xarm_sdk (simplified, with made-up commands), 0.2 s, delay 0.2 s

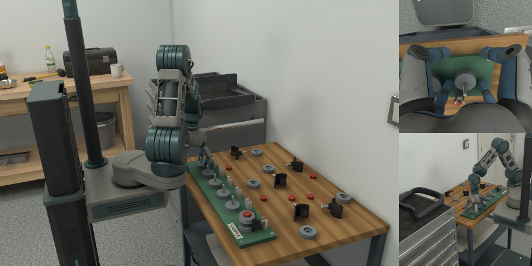R 323 149 36, 0 -1 -100, 75 66 -1, 86, tips 0 -52 158, 52 0 157, 0 53 158, -53 0 158. Base. Camera -38 -1086 714, 28 88 -39, 95 -31 -3
arm.set_servo_cartesian([323.2, 149.5, 35.9, -179.6, 0.1, 131.0])
arm.set_gripper_position(454)
arm.move_thumb(0.0, -51.5, 157.8)
arm.move_index(51.9, 0.0, 157.4)
arm.move_middle(0.0, 53.1, 157.5)
arm.move_ring(-53.0, 0.0, 157.9)
base.move(0.0, 0.0, 0.0)

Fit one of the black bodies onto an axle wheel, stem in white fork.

arm.set_servo_cartesian([328.5, 150.7, 53.9, -179.9, 0.5, 130.5])
arm.set_gripper_position(447)
arm.move_index(51.6, 0.0, 157.3)
arm.move_middle(0.0, 51.8, 157.4)
arm.move_ring(-51.8, 0.0, 157.7)
base.move(0.1, 0.0, 0.0)
